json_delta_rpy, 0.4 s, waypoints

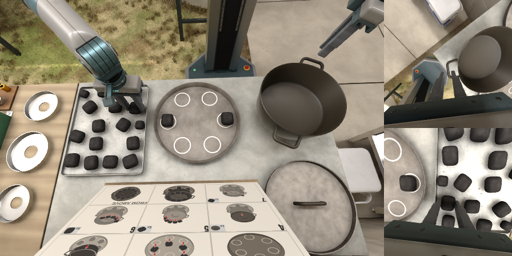R 514 -430 830, 0 0 -100, -8 -100 0, 43. L 407 206 966, 0 -14 -99, 88 -47 7, 22. Camera 824 -205 1426, -34 -2 -94, 2 100 -3

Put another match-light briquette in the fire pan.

{"right": {"position": {"x": 24.9, "y": 46.5, "z": 47.0}, "rotation": {"roll": 0.1, "pitch": -0.1, "yaw": -6.9}, "grip": 0.26}, "left": {"position": {"x": -0.3, "y": 0.0, "z": 0.1}}}
